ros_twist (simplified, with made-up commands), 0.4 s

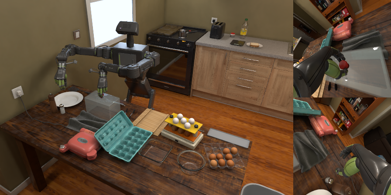R 523 -351 1053, 0 0 -100, 95 30 0, 42, tips 15 18 125, 24 75 126, 7 75 126, -10 41 66, -22 40 59. L 393 -111 959, -1 0 -100, -95 -32 0, 29, tips 15 -24 124, 24 -68 125, 6 -68 125, -10 -40 65, -22 -40 59. Base. Camera 1808 750 1910, -81 -27 -52, -32 95 1

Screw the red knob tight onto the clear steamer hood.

right_twist: {linear: {x: 0.000, y: 0.000, z: 0.000}, angular: {x: 0.00, y: 0.00, z: 0.00}}
right_gripper: {position: 0.042}
right_thumb: {thumb_x: 0.000, thumb_y: 0.000, thumb_z: 0.000}
right_index: {index_x: 0.000, index_y: 0.000, index_z: 0.000}
right_middle: {middle_x: 0.000, middle_y: 0.000, middle_z: 0.000}
right_ring: {ring_x: 0.000, ring_y: 0.000, ring_z: 0.000}
right_little: {little_x: 0.000, little_y: 0.000, little_z: 0.000}
left_twist: {linear: {x: 0.001, y: 0.001, z: 0.000}, angular: {x: 0.00, y: 0.00, z: -0.44}}
left_gripper: {position: 0.012}
left_thumb: {thumb_x: 0.002, thumb_y: -0.024, thumb_z: -0.007}
left_index: {index_x: -0.002, index_y: 0.013, index_z: -0.003}
left_middle: {middle_x: 0.000, middle_y: 0.014, middle_z: -0.005}
left_ring: {ring_x: 0.000, ring_y: 0.001, ring_z: -0.012}
left_little: {little_x: 0.001, little_y: 0.000, little_z: -0.006}
cmd_vel: {linear: {x: 0.000, y: 0.000}, angular: {z: 0.000}}
